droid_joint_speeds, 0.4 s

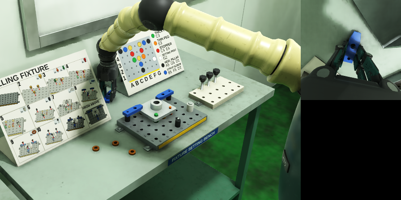R joints 108 12 -42 71 49 -52 36, 781 -678 23, 1 0 -100, -99 12 -1, 28. Torso joints 700. Camera 488 776 913, 6 -85 -53, -100 -9 3

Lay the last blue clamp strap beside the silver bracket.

[0.20, -0.07, -0.06, 0.15, -0.06, -0.06, -0.27, 0.99, 0.001]
